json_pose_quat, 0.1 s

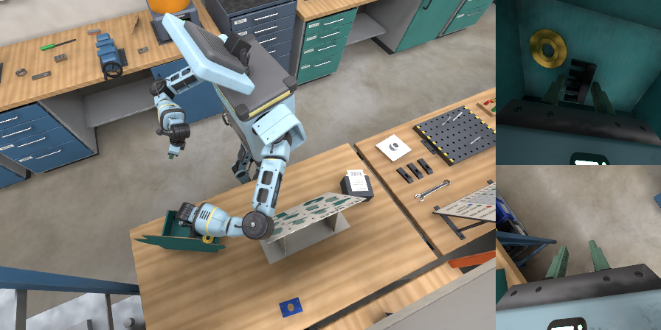R 405 -94 129, 39 -25 -89, -50 -87 2, 40. L 445 284 15, 0 0 -100, 83 -56 0, 51. Base. Camera 346 689 1151, -21 -45 -87, -88 48 -4
{"right": {"position": [0.405, -0.094, 0.129], "rotation": [0.070, 0.939, -0.249, 0.227], "gripper": 0.040}, "left": {"position": [0.445, 0.284, 0.015], "rotation": [0.000, -0.883, -0.469, 0.000], "gripper": 0.051}, "base": [0.000, 0.000, 0.000]}

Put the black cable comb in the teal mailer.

{"left": {"position": [0.445, 0.283, 0.016]}}
